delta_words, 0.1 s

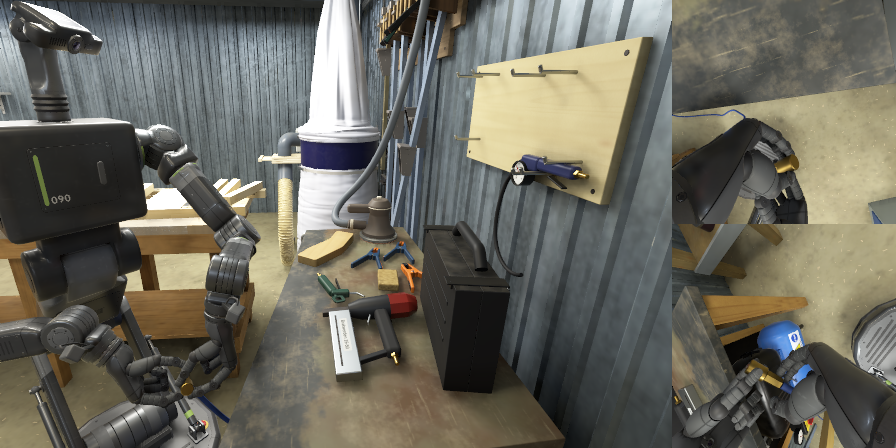R -303 529 582, 92 17 35, -2 93 -38, 31, tips 15 24 124, 24 70 125, 6 70 125, -10 40 66, -22 39 59. L -275 517 546, -70 58 -42, -56 -81 -20, 15, tips 12 -29 124, 25 -57 125, 9 -61 126, -10 -41 57, -21 -38 54. Camera 522, 0 33 94, 100 0 0

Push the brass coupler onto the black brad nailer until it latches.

R left 4 down 2 near 14 tipnear 2 tipright 2 close 1t500500500i500500500m500500501r499500500l501500499 L right 4 down 1 near 4 ccw 10 close 15t507466485i495517492m497518490r500500499l501500501
